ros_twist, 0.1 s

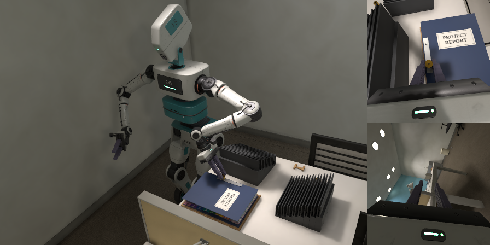R 523 -156 849, 80 60 0, 4 -5 -100, 40. L 287 471 833, -7 52 -85, 99 15 1, 24. Base. Camera 1268 1259 1891, -60 -63 -50, -68 73 -11

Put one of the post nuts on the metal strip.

right_twist: {linear: {x: 0.000, y: 0.000, z: 0.000}, angular: {x: 0.00, y: 0.00, z: 0.00}}
right_gripper: {position: 0.040}
left_twist: {linear: {x: -0.002, y: -0.001, z: -0.008}, angular: {x: 0.00, y: 0.00, z: 0.00}}
left_gripper: {position: 0.000}
cmd_vel: {linear: {x: 0.000, y: 0.000}, angular: {z: 0.00}}
